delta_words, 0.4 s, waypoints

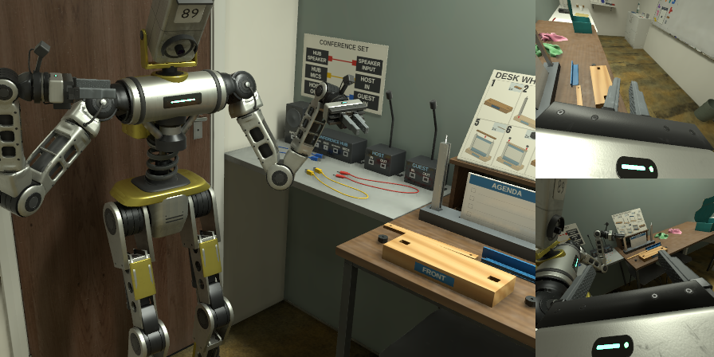R -346 283 1283, 94 7 33, 34 -4 -94, 110. L 266 427 1537, 36 26 -89, -93 7 -36, 17. Base. Camera 737, 1 35 94, 100 -3 0

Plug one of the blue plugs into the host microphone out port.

R right 0 L down 33 away 93 tipaway 3 tipright 7 B500500500
